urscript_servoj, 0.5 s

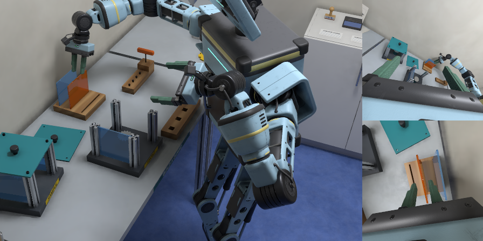R joints 99 70 -98 78 104 -70 -40, 500 -498 177, 22 23 -95, 71 -71 0, 30. L joints 71 59 -14 131 93 -69 -137, 377 196 530, 61 -74 -29, -63 -68 39, 110. Torso joints 515. Base. Camera 792 1301 1325, -31 -72 -62, -93 37 3
servoj([1.7339, 1.2242, -1.7030, 1.3585, 1.8104, -1.2181, -0.7004]) # right
rq_move(186) # right
servoj([1.2469, 1.0243, -0.2367, 2.2886, 1.6258, -1.2020, -2.3976]) # left
rq_move(0) # left
set_torso([0.515])
set_base([0.000, 0.000, 0.0000])

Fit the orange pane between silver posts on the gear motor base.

servoj([1.7210, 1.2183, -1.7036, 1.3567, 1.8089, -1.2044, -0.6986]) # right
set_base([0.000, 0.000, -0.0001])
